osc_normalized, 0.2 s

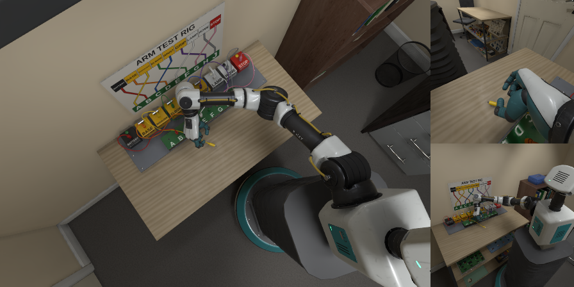R 348 -460 98, -42 32 -85, 60 80 0, 11, tips 17 29 107, 17 66 108, 7 44 74, -10 41 66, -22 39 59. Base. Camera 385 -243 1096, -7 -18 -98, -96 30 1

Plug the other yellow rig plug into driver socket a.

[-0.003, -0.005, -0.038, 0.000, 0.000, 0.000, 0.76, 0.000, 0.000, 0.000, 0.000, 0.000, 0.000, 0.000, 0.000, 0.000, 0.000, 0.000, 0.000, 0.000, 0.000, 0.000, 0.000, 0.000, 0.000]
